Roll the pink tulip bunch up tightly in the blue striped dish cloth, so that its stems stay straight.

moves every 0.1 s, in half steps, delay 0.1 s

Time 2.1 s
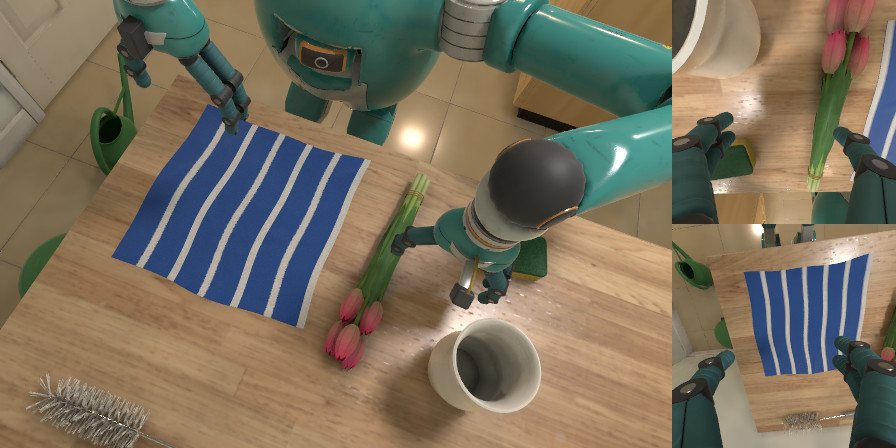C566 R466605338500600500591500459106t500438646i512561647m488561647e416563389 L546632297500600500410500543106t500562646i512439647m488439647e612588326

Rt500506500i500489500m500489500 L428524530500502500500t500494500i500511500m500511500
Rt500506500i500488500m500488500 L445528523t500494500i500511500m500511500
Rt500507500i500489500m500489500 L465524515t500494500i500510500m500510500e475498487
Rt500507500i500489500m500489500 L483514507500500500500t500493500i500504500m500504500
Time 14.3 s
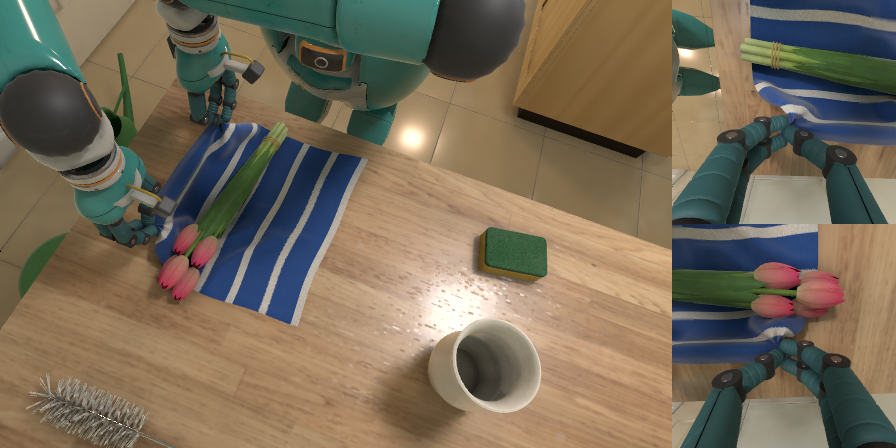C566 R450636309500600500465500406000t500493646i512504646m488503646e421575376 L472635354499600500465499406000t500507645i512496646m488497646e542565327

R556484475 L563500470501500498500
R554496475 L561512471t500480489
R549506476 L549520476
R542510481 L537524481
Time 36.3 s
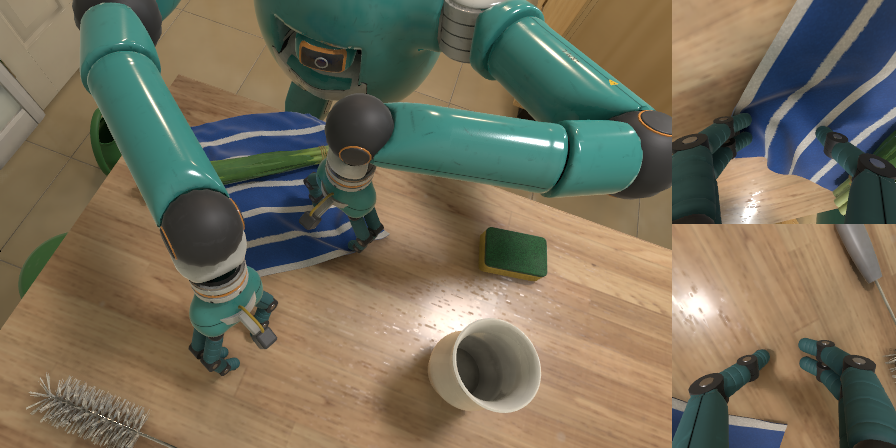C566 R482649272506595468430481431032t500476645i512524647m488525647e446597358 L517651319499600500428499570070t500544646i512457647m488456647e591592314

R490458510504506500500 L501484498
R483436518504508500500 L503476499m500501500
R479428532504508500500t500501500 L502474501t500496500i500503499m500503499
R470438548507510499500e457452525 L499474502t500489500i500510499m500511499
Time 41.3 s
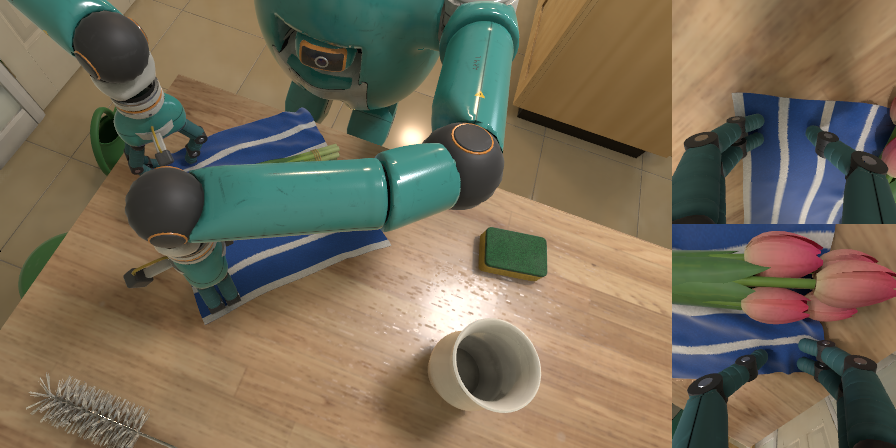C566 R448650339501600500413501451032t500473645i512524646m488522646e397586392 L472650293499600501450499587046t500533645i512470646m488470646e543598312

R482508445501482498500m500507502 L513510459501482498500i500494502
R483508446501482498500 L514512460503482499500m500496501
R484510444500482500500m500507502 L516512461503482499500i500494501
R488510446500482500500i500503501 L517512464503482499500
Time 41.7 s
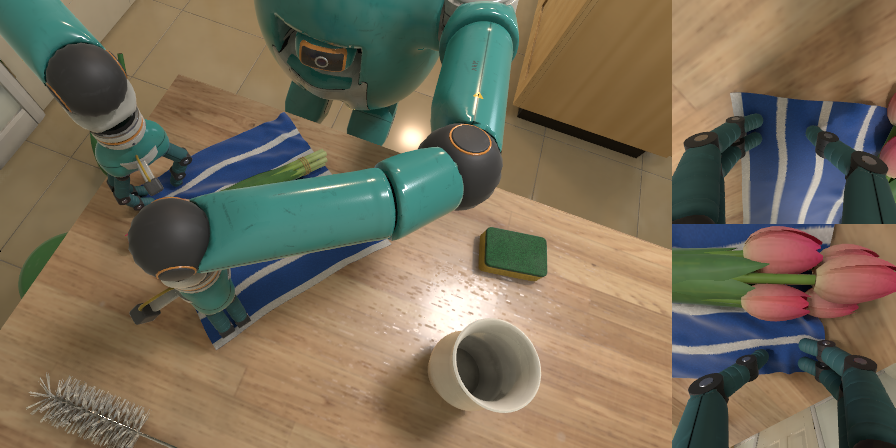C566 R445650328501600501420501439032t500474645i512524646m488523646e400589386 L475650286500600501440499580048t500533645i512469647m488467647e543599312

R491510450500484500500m500507502 L517512464500484500500
R491510452500486500500 L516512466500486500500i500494501
R494508456501486498500m500507502 L516512470503486499500
R495510463501488498500i500503501 L513510475503488499500
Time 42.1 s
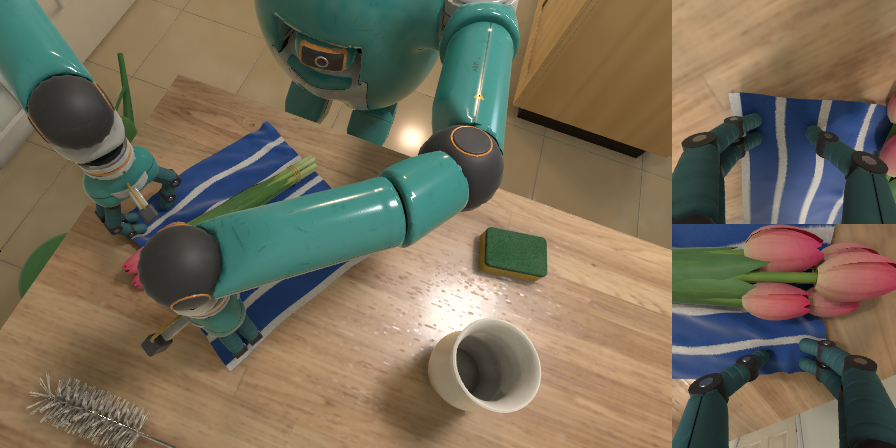C566 R444650318501600501428501431034t500474645i512525647m488525647e404591381 L478650279500600501431499573048t500533645i512467647m488467647e544599312

R495510470500490500500 L511510479502490501500
R498510478 L508512484502494501500i500496501m500498500
R499510486501496498500i500502501 L507510488502496501500
R498508492
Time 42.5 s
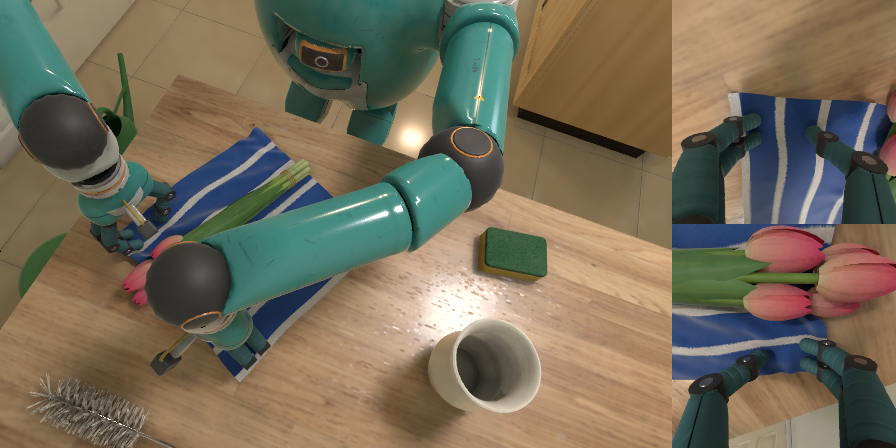C566 R443650314500600500431500427034t500474645i512525647m488525647e407592378 L480650277500600501428499569049t500533645i512467647m488467647e544599311

Rm500505502
R499510497 Li500497501
Rm500504502
R499506497 L502506496503498499500
R499494497m500504501 L502486496503496499500m500499500
R496478498i500501500 L501460498502494501500
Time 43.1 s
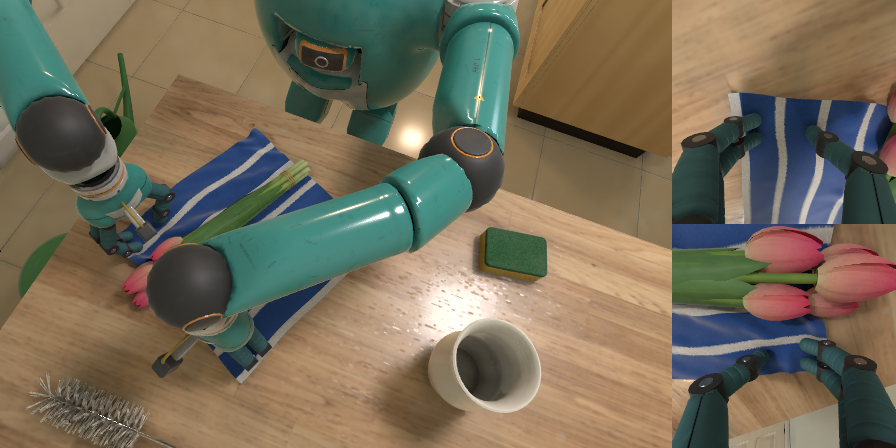C566 R443650313501600500431501427035t500474645i512526647m488526647e407592378 L480650276500600501427499568049t500533645i512467647m488467647e544599312

R492466498i500499499m500501500 L502434510500492500500i500501500m500501500
R484466500i500498499m500497499 L505426525500486500500t500496500i500505499m500504500
R475478500500502500500m500496499 L508444545500468500500t500495500i500506499m500505500
R471490498501502503500 L511470565500450500500i500506499m500505500
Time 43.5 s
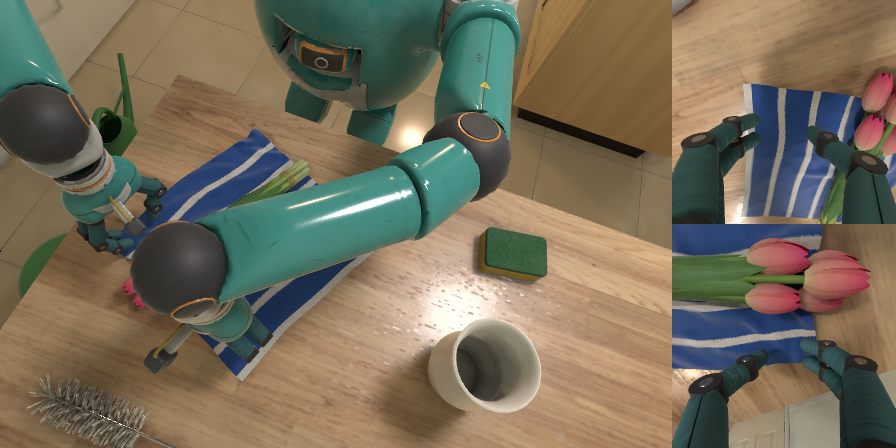C566 R440644313501600501431501427035t500474645i512525647m488527647e406590379 L481637280499600501421499561046t500531645i512467647m488468647e546591313

R480496499 L516484590500438500500t500495500i500505500m500505500
L520488608500432500500t500497500i500505500m500505500
L523490619501430498500i500501500m500502500e546470504
L521490618501428498500t500492498i500506499m500507499
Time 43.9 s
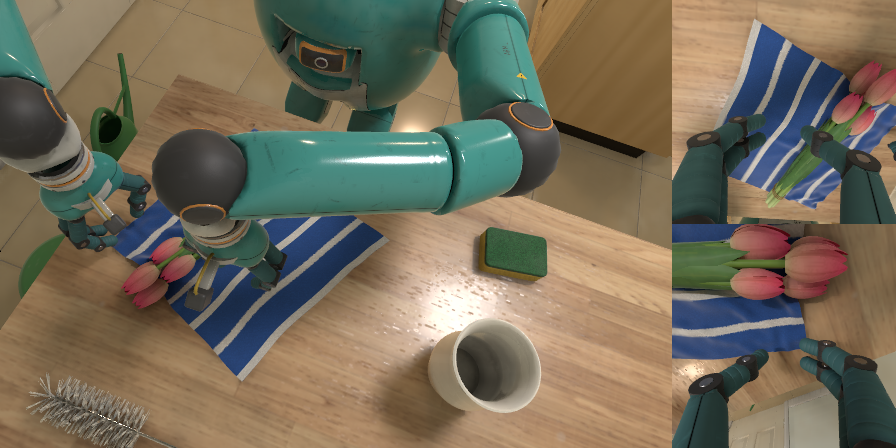C566 R437643313500600501431501428034t500474645i512525647m488525647e406590380 L484633301499600500402499518035t500526645i512473647m488474647e557586312

L518492611503424499500t500497499i500502499m500503499
L510498605503422499500t500492498i500507498m500507498
L501506596503438499500t500504501i500499500m500498500
L492512588501456498500i500499501
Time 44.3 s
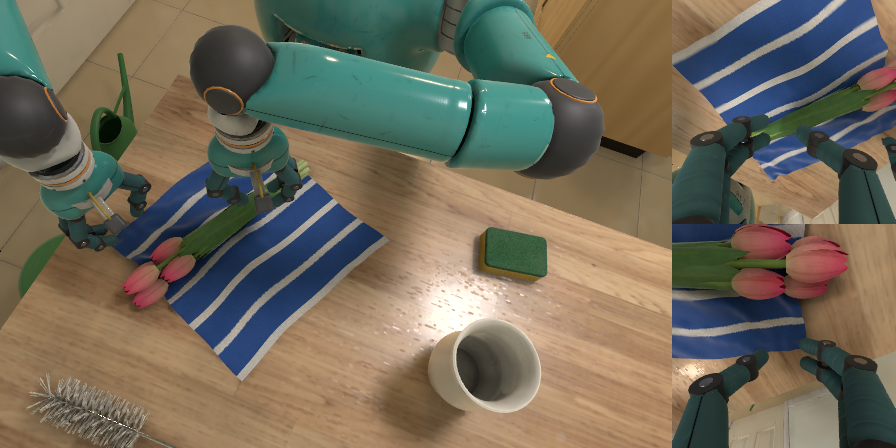C566 R437643313500600501431501428034t500474645i512525647m488525647e406590380 L487632324500600500407500464024t500520644i512478645m488479645e560580314

L484520582500466500500e468480513
L477528578502472501500
L470532574502472501500
L467534571501470498500
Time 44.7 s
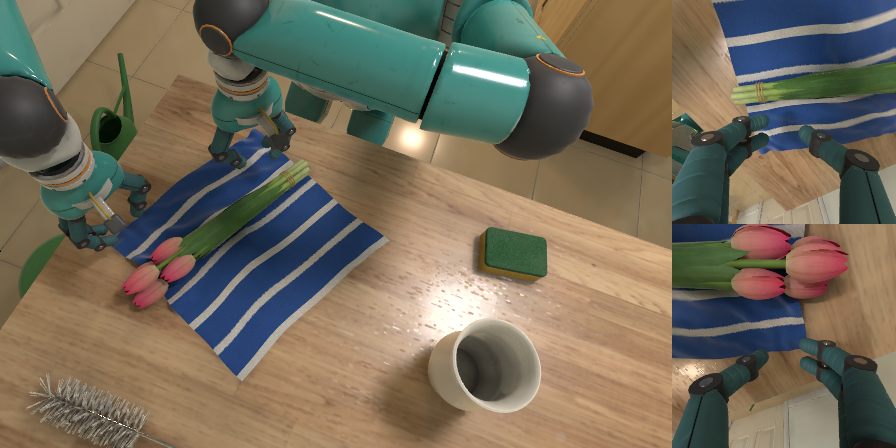C566 R437643313500600501431501428034t500474645i512525647m488525647e406590380 L483637342500600501418500442032t500525645i512476646m488476646e551577317

L471528559501472498500
L478520545502478501500
L490512524
hold
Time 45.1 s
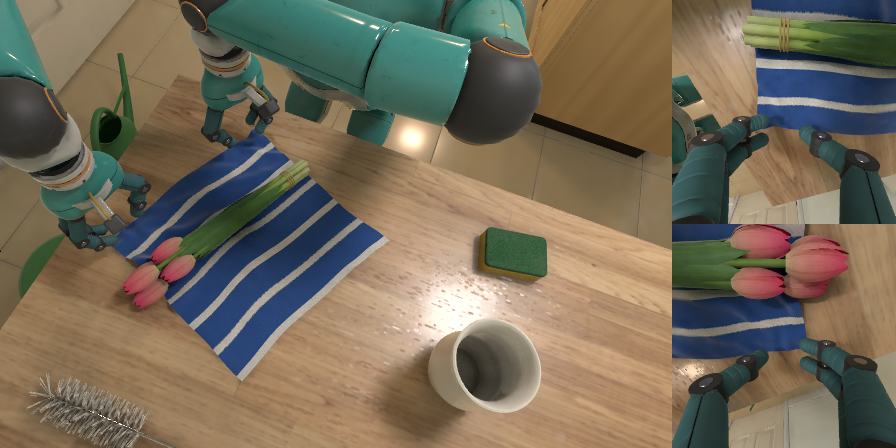C566 R437643313500600501431501428034t500474645i512525647m488525647e406590380 L478642354500600501430501428033t500525645i512476646m488476646e542577320

L500502500500500500500
hold
R500502500 L500502500
R502514501 L503512499
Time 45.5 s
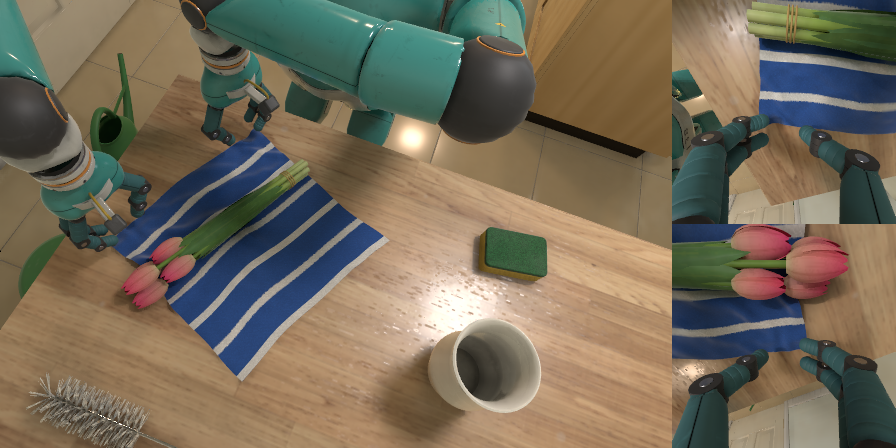C566 R437643313500600501431501428034t500474645i512525647m488525647e406590380 L478643354500600501431501428033t500525645i512476646m488476646e542577320

R504528502 L505526498
R504534502 L504532497
R501532503 L503530499
R499522502 L502522501
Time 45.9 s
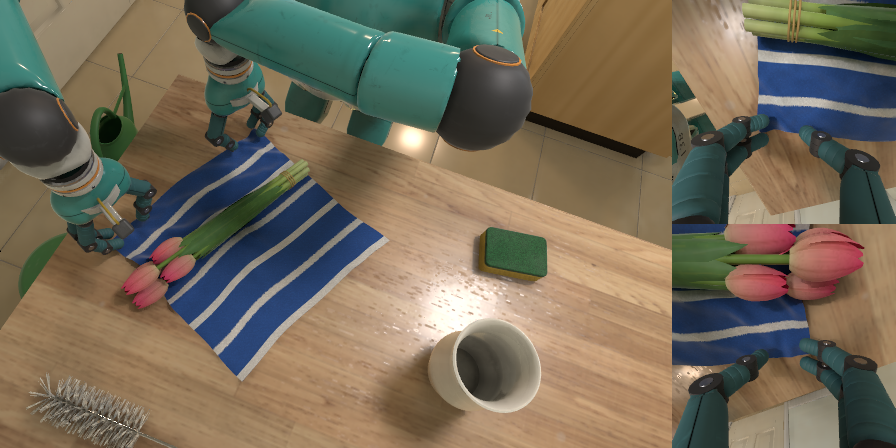C566 R438649313500600501431501428034t500474645i512525647m488525647e405593379 L478648354500600501431501428033t500525645i512476646m488476646e542580318

R500512500 L500512500
R500510500501500498500 L500508500
L500506500
L500504500
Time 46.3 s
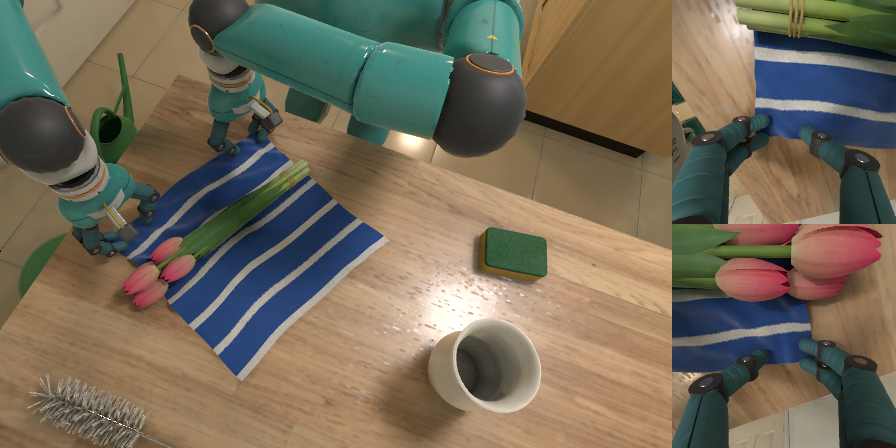C566 R438650313500600501431501428033t500474645i512524646m488525646e405593379 L478651354500600501431501428033t500525645i512476646m488476646e542581318

Lm500500501
Lt500500501
Li500499501
Rt500504500i500497500m500496500 Lt500497501i500503501m500503501
R503508504500500500500t500505500i500496500m500495500 L497506496t500495500i500505500m500505500
R504508505499500502500t500505500 L496506495t500494500i500505500m500505500
R503508506t500505500i500496500m500496500 L497506494t500494500i500506500m500506500
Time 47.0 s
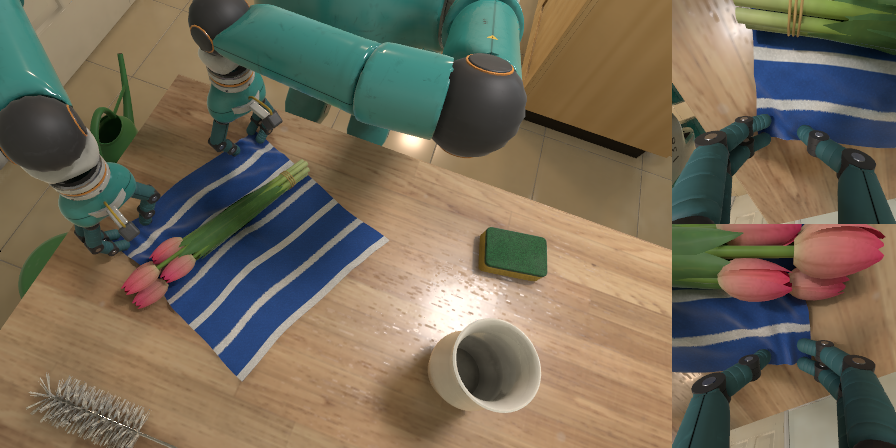C566 R438650314499600500431499428025t500478645i512521646m488521646e405593380 L478650354500600501431501428025t500522646i512480647m488480647e542581318

R503508506t500504500i500496500m500496500 L497506494t500495500i500505500m500505500
R504508505t500504500m500496500 L497506494t500495500i500505500m500505500
R503508504t500504501i500496501m500496501 L497506494t500495500i500505500m500505500
R503508504m500496501 L497506494t500495500i500505500m500505500
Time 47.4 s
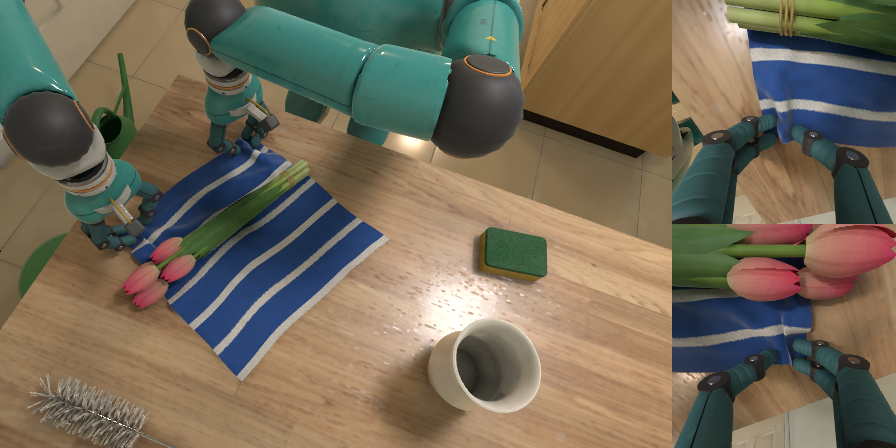C566 R439650315499600500431499428016t500484645i512517646m488516646e404593380 L477650352500600501431500428013t500516646i512485647m488485647e541581318

R504508505t500504500i500496500m500496500 L497508494t500495500i500505500m500505500
R503510506t500505500i500495500m500495500 L497508494t500495500i500505500m500505500
R504508505t500504500i500495500m500495500 L496506495t500495500i500505500m500505500
Rt500504500i500496500m500496500 L497508496t500495500i500505500m500505500
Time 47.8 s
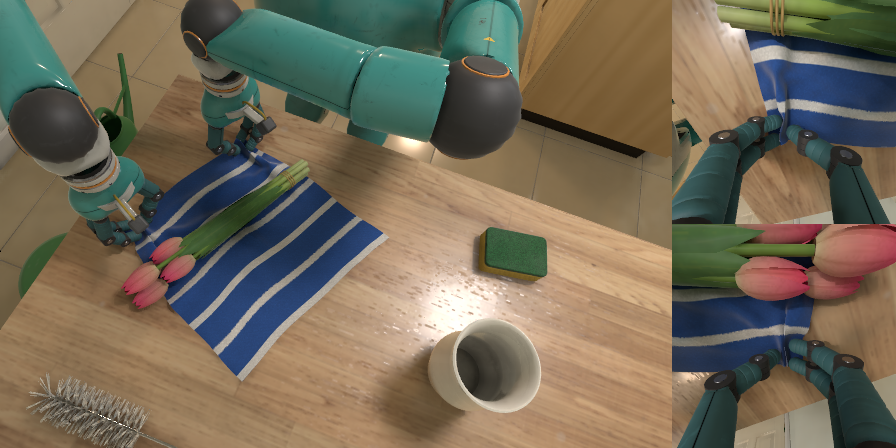C566 R440650316499600500431499428005t500489645i512512646m488511646e404593380 L476650351500600501431500428002t500510645i512491646m488491646e541581318

Rt500504500i500496500m500496500 Lt500495500i500505500m500505500
Rt500504500i500496500m500496500 Lt500501500i500505500m500505500
Rt500504500i500496500m500496500 L502506501t500501500i500505500m500505500
R498510499t500499500i500496500m500495500 Li500506500m500506500
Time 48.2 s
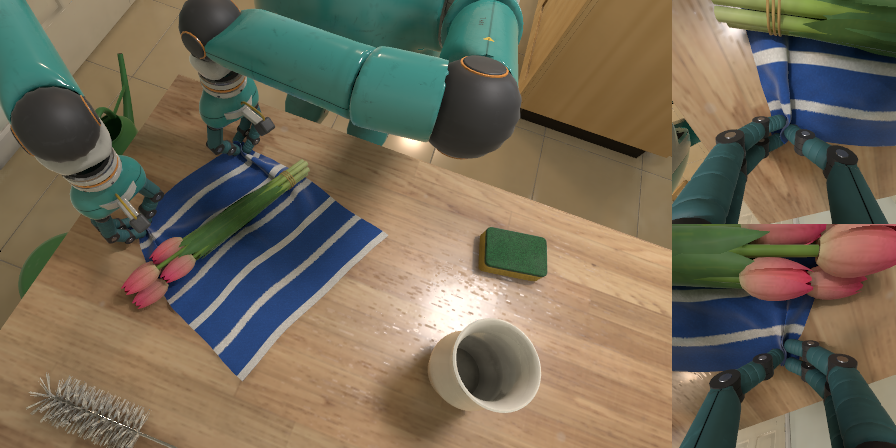C566 R441650316500600500431499428000t500492646i512508646m488508647e404593380 L476650351500600501431500428000t500510646i512495647m488495647e541581318

Ri500495500m500495500 Lt500490496i500505497m500505497
Ri500495500m500494500 L499508497t500481492i500511494m500511494
Ri500495500m500499500 Lt500475487i500516491m500515491
Ri500499499m500499499
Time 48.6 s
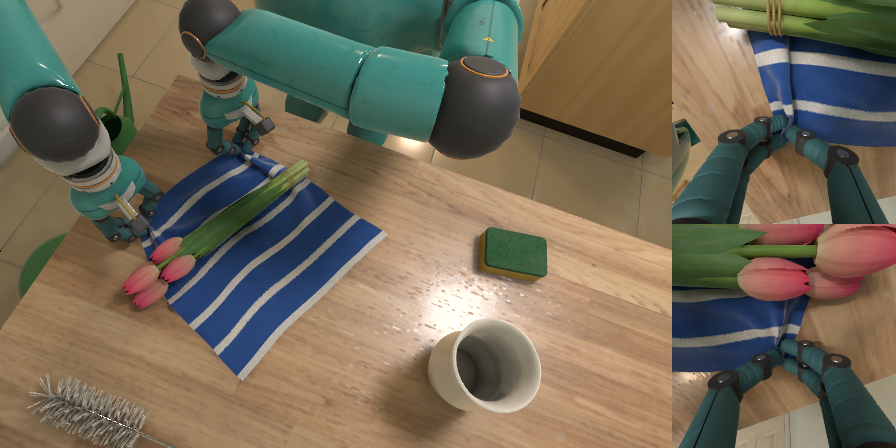C566 R440650316499600500431499428000t500489646i512504647m488504647e404593380 L476650351500600501431500428000t500509645i512496647m488497646e541581318

Rt500505499i500498499m500497499
Rt500513495i500492496m500491496
Rt500519490i500486493m500485493
Rt500521488i500484491m500483491
Ri500485492
Rt500520489
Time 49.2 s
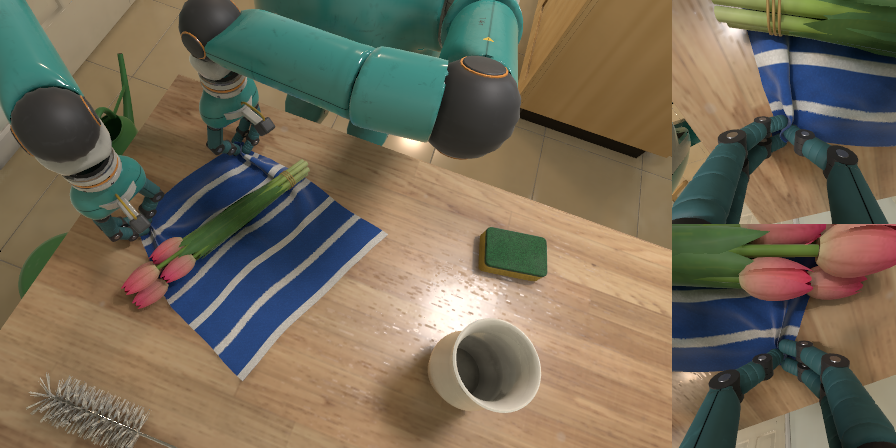C566 R440650316500600500431500428000t500491645i512502646m488504646e404593380 L476650351500600501431500428000t500508645i512496647m488497646e541581318

R498506499m500484492 L501504498
R505492496 L506488492
R511474488 L513468484t500478488
R518456483 L518454478
R524452481 L524450472
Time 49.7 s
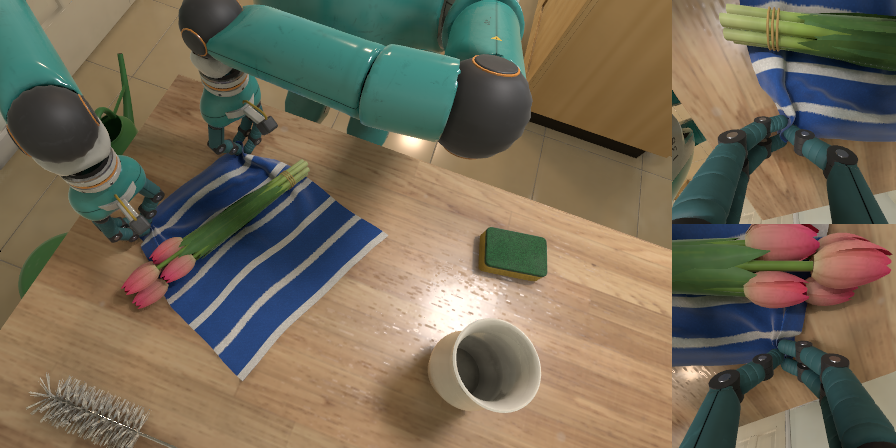C566 R443645314500600500431500428000t500491645i512502645m488504646e407591378 L478645348500600501431501428000t500508645i512496647m488497646e545579318

R526456477 L529454468
R529458470 L534460461
R532464465 L539470457
R536470462 L542480455
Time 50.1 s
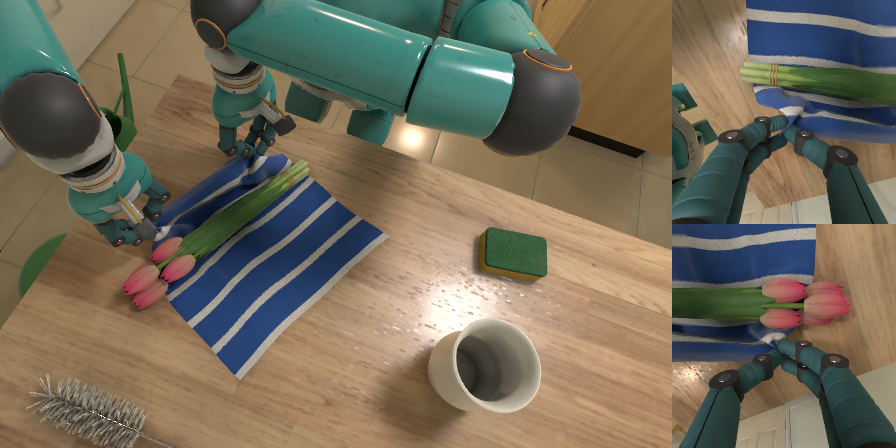C566 R449636308500600500431500428000t500491645i512502645m488503646e415588373 L485636340500600501431501428000t500508645i512496647m488497646e555577316

R539480462 L543492453
R539488460 L543500453
R538496459 L542506455
R538502459 L541508456e548506499
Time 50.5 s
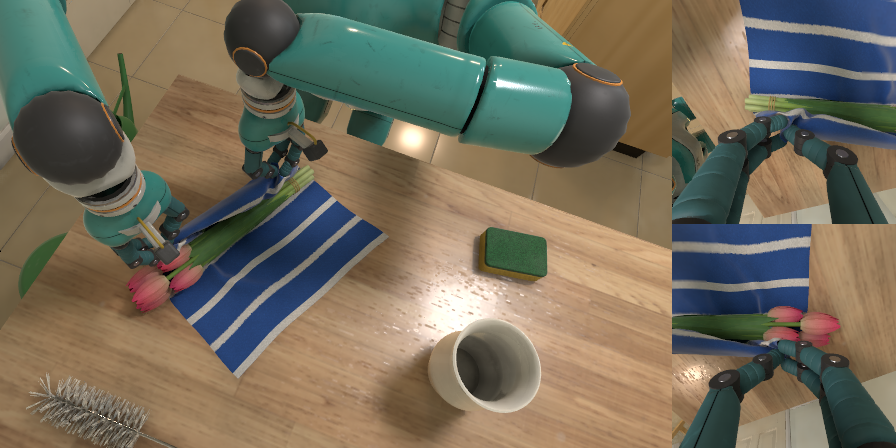C566 R457633299500600500431500428000t500491645i512502645m488503646e428588366 L495635330500600501431501428000t500508645i512496647m488497646e567579315

R538504463 L536514462
R534508466 L530518469
R528510469 L526522473
R526514473 L522526475
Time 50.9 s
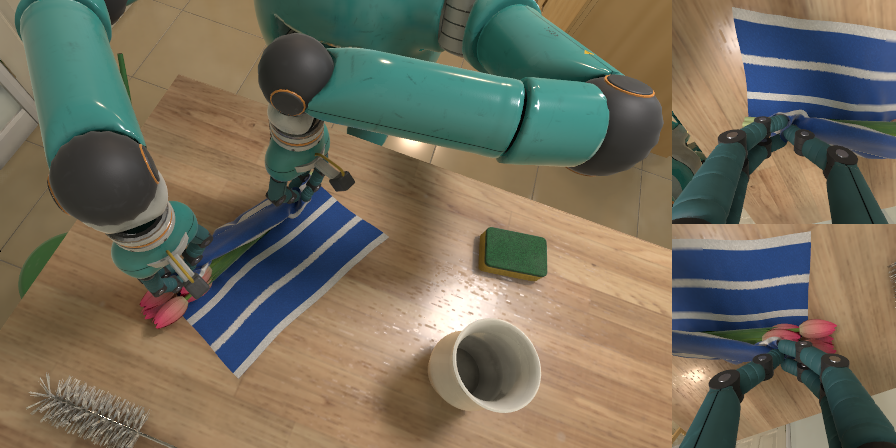C566 R465634291500600500431500428000t500491645i512502645m488503646e441590360 L502639323500600501430501428000t500508645i512496647m488497646e575582314

R522516475 L517528480
R517516480 L515526485
R510512490 L509516491
R502510496
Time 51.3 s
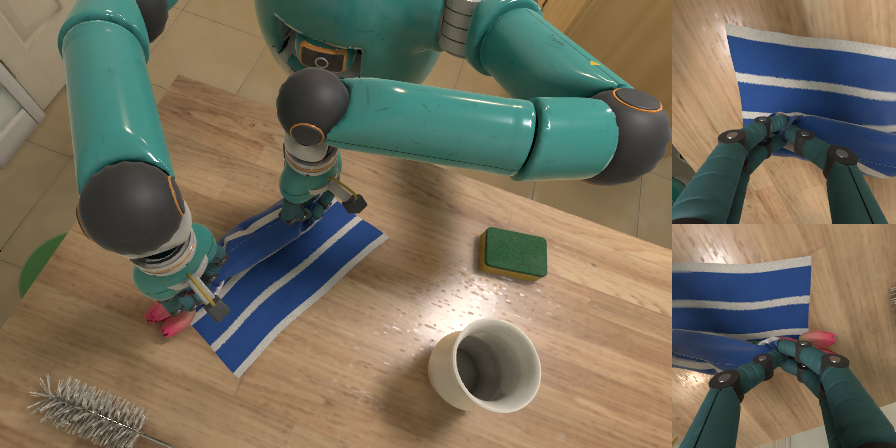C566 R469636287500600500431500428000t500491645i512502645m488503646e450593358 L506644320500600501431501428000t500508645i512496647m488497646e579585314

L498500499
hold
hold
hold
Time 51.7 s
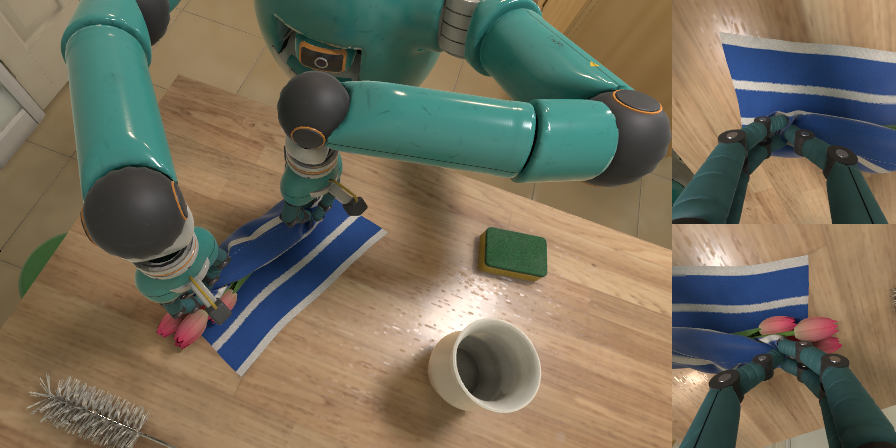C566 R469637287499600500431499428000t500491645i512502645m488503646e450593358 L505644320500600501431501428000t500508645i512496647m488497646e579585314

hold
hold
R511496492492500502500 L508498493497500501500
R523494483483500502500e487486507 L518494487493500501500
R529494479478500504500e484480509 L523494483490500502500
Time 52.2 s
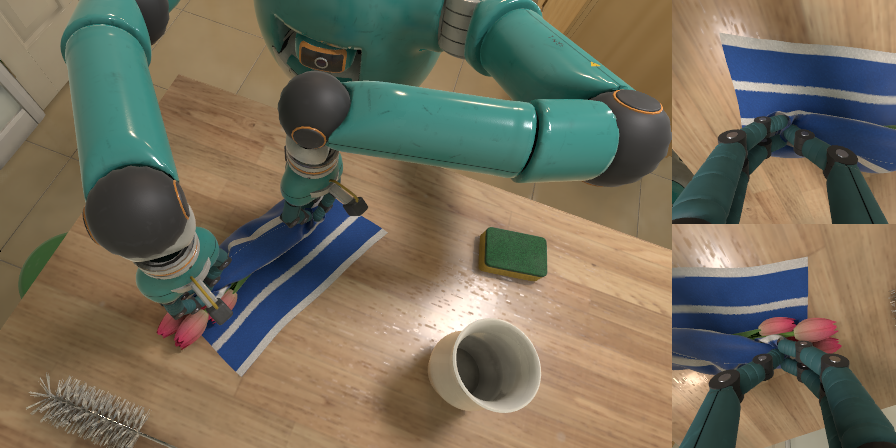C566 R470636286499600496431496428000t500491645i512502645m488503646e449591359 L506644319500600499431499428000t500508645i512496647m488497646e581584314

R529498479476500503500 L523496483490500502500
R528504481478500502500 L523502483490500502500
R526510482483500502500 L522506484493500501500
R523514483486500501500 L519508485493500501500
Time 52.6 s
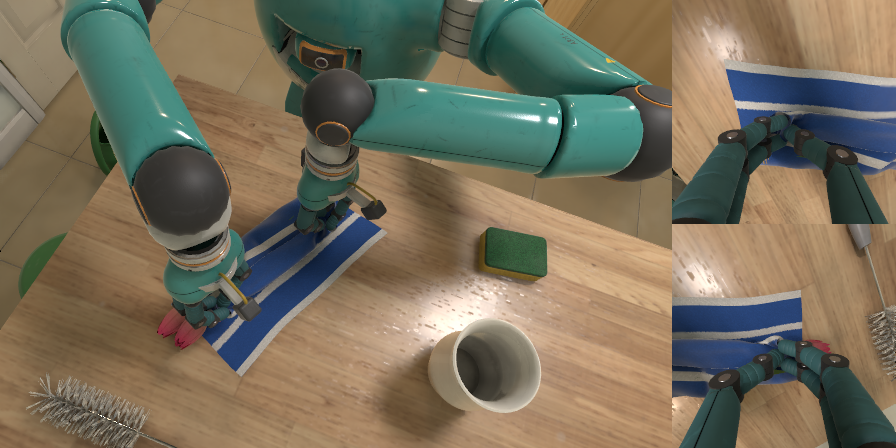C566 R476637281496598479431482430000t500492645i512502645m488503646e446589360 L511643315499600492431493428000t500508645i512496647m488497646e586584315

R519516485488500501500 L516508488
R511510492493500501500 L508506493497500501500
hold
hold
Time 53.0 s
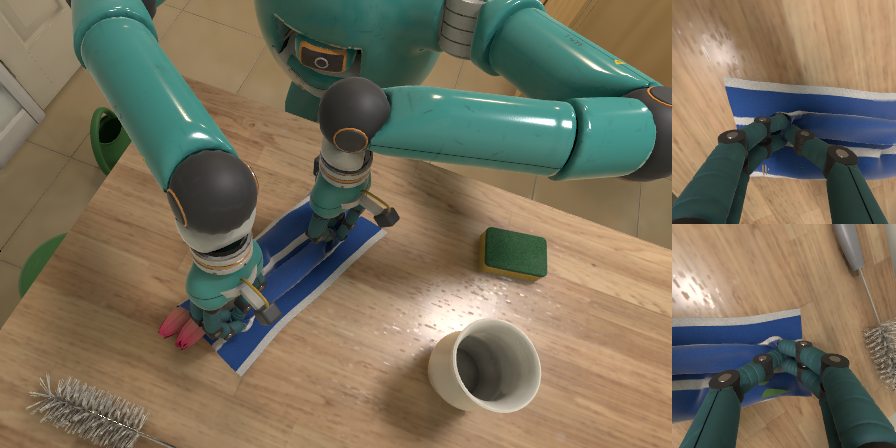C566 R480639279495596473431477431000t500492645i512502645m488503646e446590359 L514645313498599489431491429000t500508645i512496647m488497646e589585316

L500500500
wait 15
Rt500517491i500489494m500487493 Lt500481490i500514493m500513493
Rt500508496i500498498m500497497 Lt500491495i500504496m500503497
Rt500496500i500509501m500508500 Lt500504499i500493499m500492500
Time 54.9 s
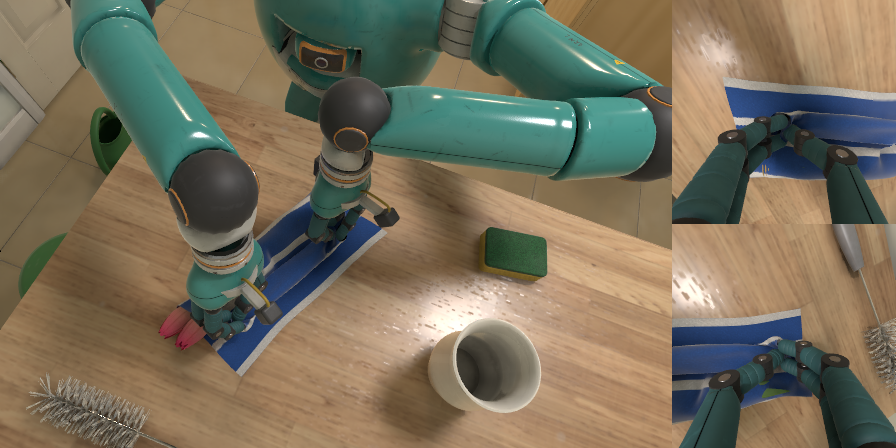C566 R480639279495596473431477431000t500492645i512502645m488504646e446590359 L514645313498599489431491429000t500508645i512495647m488496646e589585316

Rt500492501i500513502m500512501 Lt500508500i500489500m500488500
Rt500490501i500514501m500512501 Lt500510501i500489501m500488501
Rt500494501i500509501m500508501 Lt500507501i500493501
Ri500503500m500503500 Lt500502500m500497500
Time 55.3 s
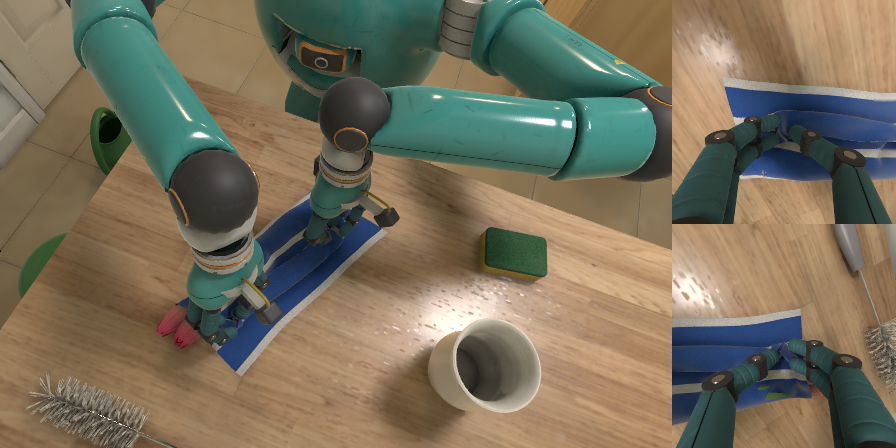C566 R480639279495596473431477431015t500483645i512516647m488516647e446590359 L514645313498599489431491429015t500517645i512485647m488485646e589585316

hold
R499488502t500496500i500504500m500504500 L500488500t500504500i500496500m500496500
R495466504 L498466504
R498452512497496501500t500505500i500495500m500495500 L501446503
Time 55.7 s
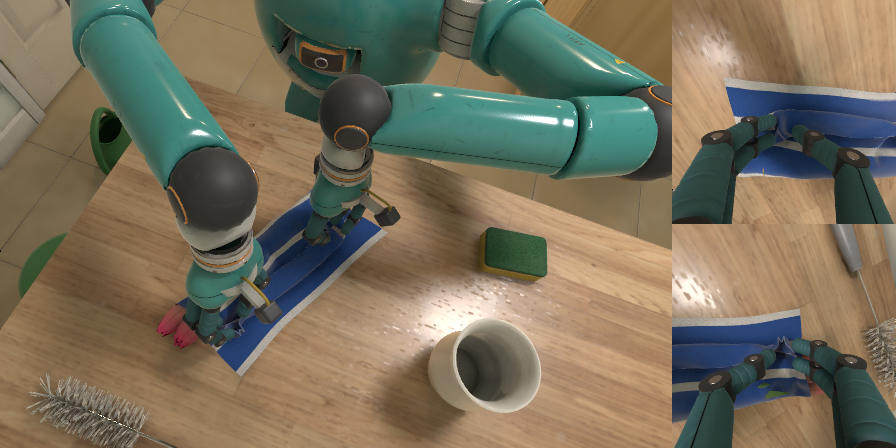C566 R479636279495596473431477431021t500480646i512519647m488519647e446589360 L514641313498599489431491429021t500520645i512482647m488481646e589584316

R509454525495488502500t500505500i500495500m500495500 L510432503e508470515
R521468536487472502500t500505500i500495500m500495500 L532434499501496498500t500508500i500492500m500492500
R529482543478454502500t500505500i500495500m500495500e430474529 L559446495504492500500t500516500i500484500m500484500
R535492548473440504500t500506497i500495498m500495498 L580456490507490499500t500522500i500478500m500478500
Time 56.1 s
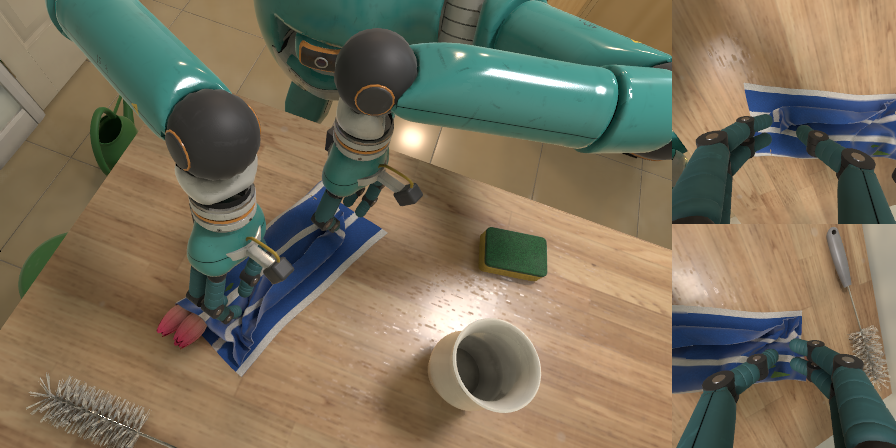C566 R483628286500593462447468421010t500486646i512513647m488513647e436583365 L521628313498600490433492426036t500528646i512474647m488474647e595580321

R542494554470434505500t500501500i500499500m500499500 L593456486507490499500
R544498557470430505500t500507497i500494498m500494498 L601456485507490499500
R543500555470430505500t500499501i500500501m500500501 L604456487508490498500
R547504552470430505500t500503499i500497499m500497499e448514525 L602458486506490497500
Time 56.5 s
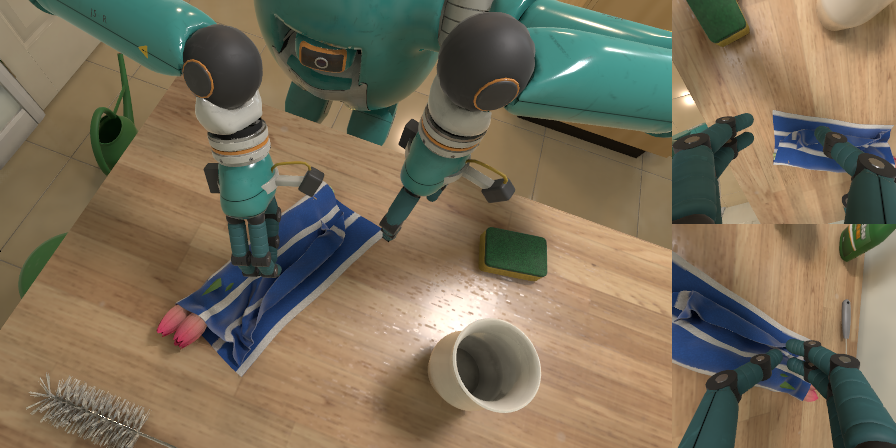C566 R493628297520582447492447415000t500492644i512509646m488509646e421584371 L542618310499600495439496421069t500544645i512458647m488458647e611582329

R556508557468430505500t500497502i500501501m500501501 L598460486505490498500
R563514561468430505500 L587464490505492498500
R568522559470432505500 L566472492505494498500
R561522551473438504500 L540482494504496497500
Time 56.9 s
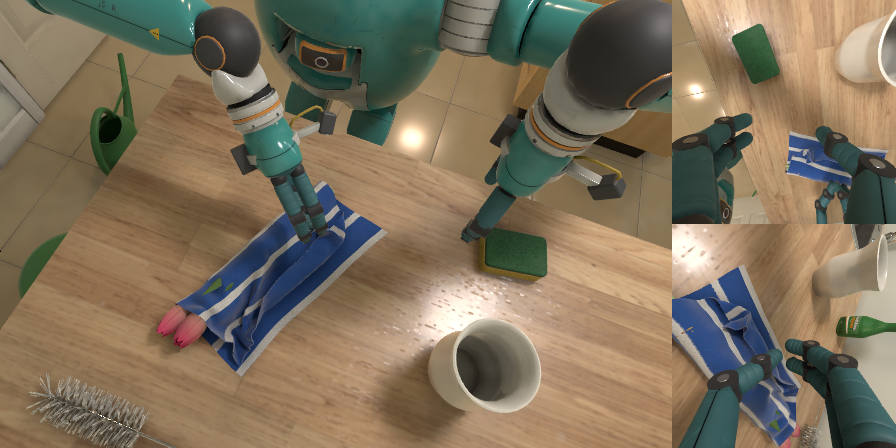C566 R507630310545571446535430438003t500489645i512510647m488510646e413589374 L561611308499600499443499418070t500544645i512458647m488457647e621584337

R547518536478452502500 L518494496
R529512522486468501500
R515506510
R504502502500496500500
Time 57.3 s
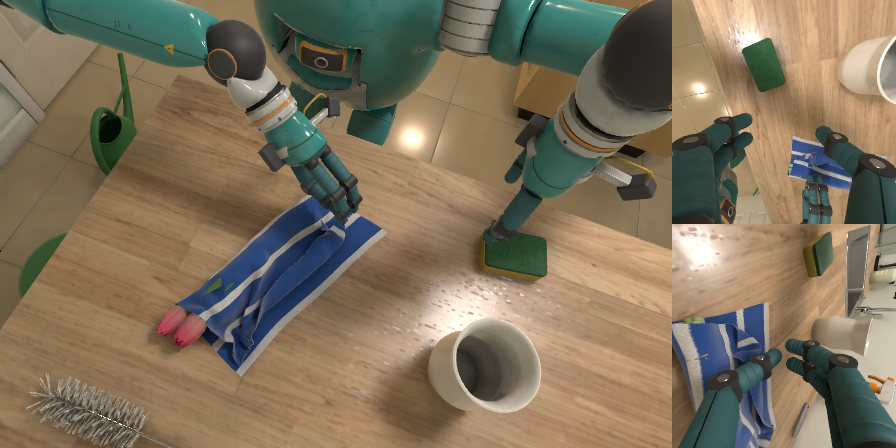C566 R514633316557566451550425457004t500489646i512510647m488510647e412594373 L563610308500600500444500417070t500544645i512458647m488457647e622585337

hold
hold
R498506499
R494522499
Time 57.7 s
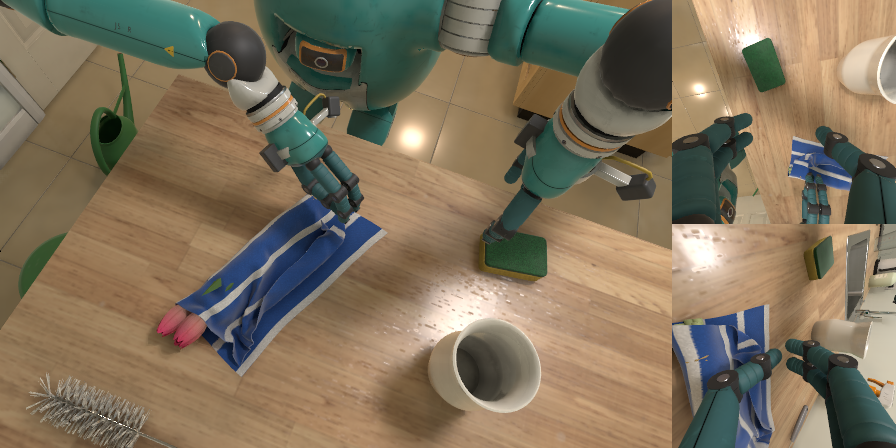C566 R514634316558566452550425457004t500489646i512510647m488510647e412594373 L563610308500600500444500417070t500544645i512458647m488457647e622585337

R489536499
R487542500
R486536501
R486522506500502500500
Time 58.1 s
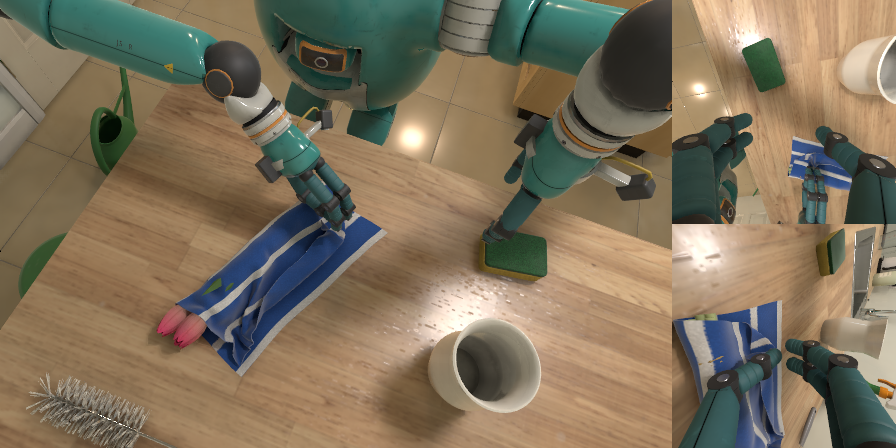C566 R512642316558566452550425457004t500489646i512510647m488510647e410599373 L563610308500600500444500417070t500544645i512458647m488457647e622585337

R482512513500504500500
R475508521500506500500
R469510524501508503500
R468510526505510507500
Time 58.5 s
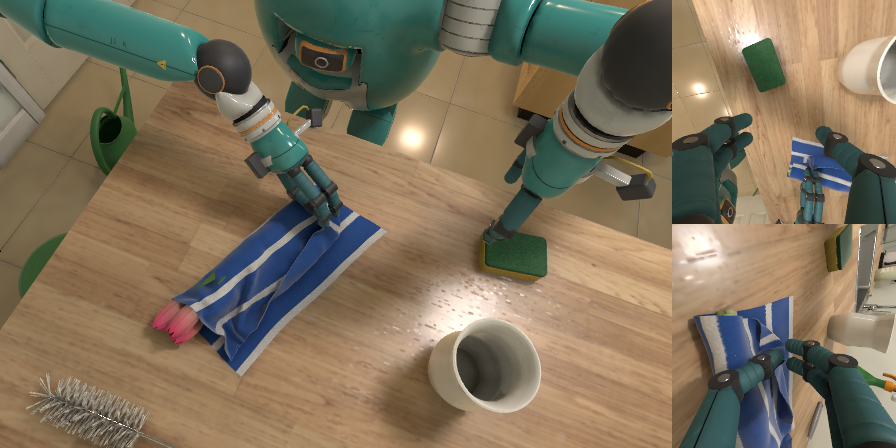C566 R506643319555566449549425455001t500492645i512510647m488510647e405600377 L563610308500600500444500417070t500544645i512458647m488457647e622585337

R471508525510510510500t500497501
R477506522510508507500t500495501
R483506516506506506500t500494502
Rt500493502
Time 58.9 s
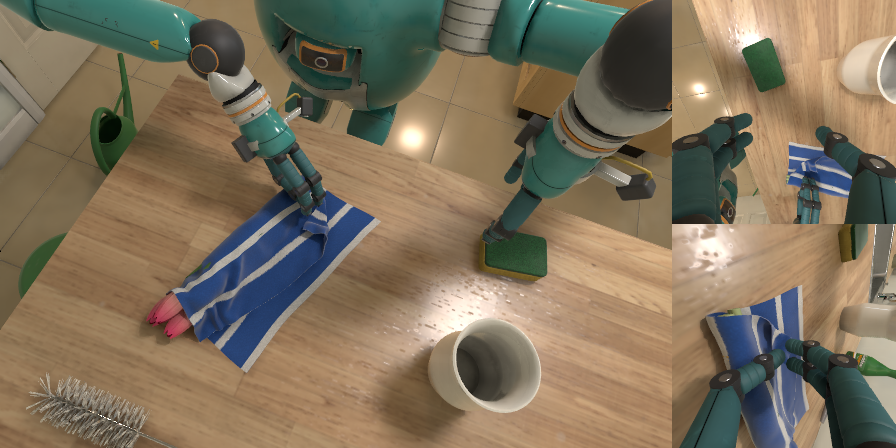C566 R501644324548572450550430448000t500492644i512510647m488510647e404597379 L563610308500600500444500417070t500544645i512458647m488457647e622585337

Rt500493502
Rt500493502
Rt500493502
Rt500493502
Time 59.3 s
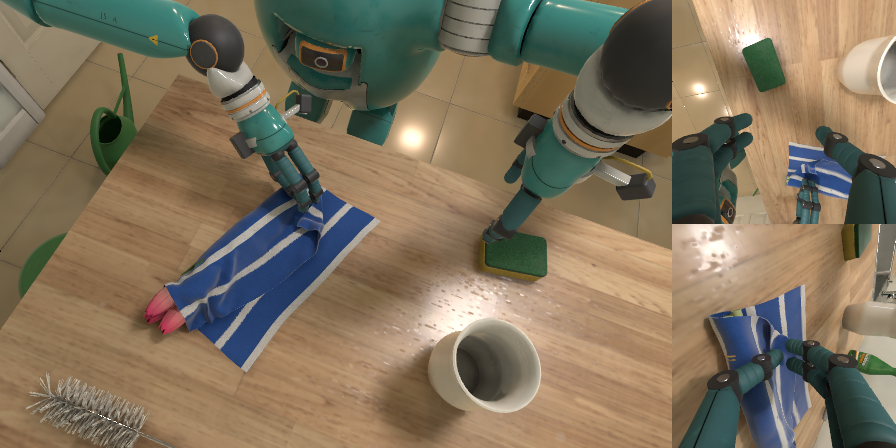C566 R501643324548572450550431448002t500490645i512510647m488510647e404597379 L563610308500600500444500417070t500544645i512458647m488457647e622585337

hold
Rt500493502
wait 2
Rt500494502
hold
R499508502t500494503
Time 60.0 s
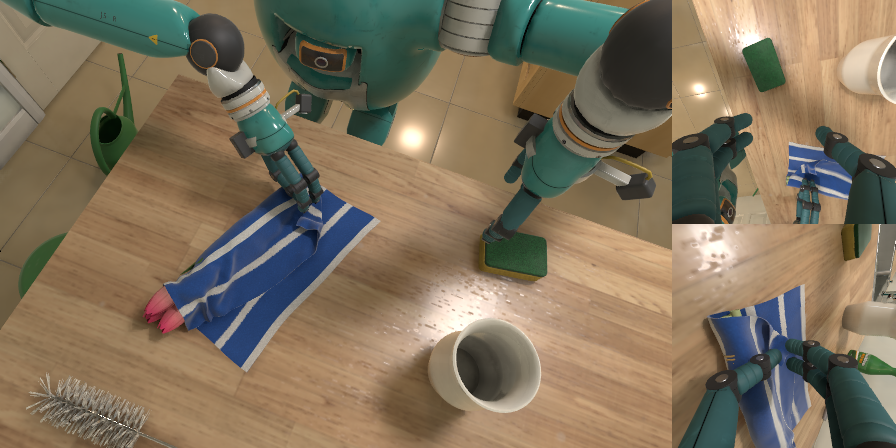C566 R501643324548572450550431448004t500489645i512510647m488510647e404597379 L563610308500600500444500417070t500544645i512458647m488457647e622585337

R493508510503504499500
R483508518503506499500
R479506523500508500500
R481504524500508500500
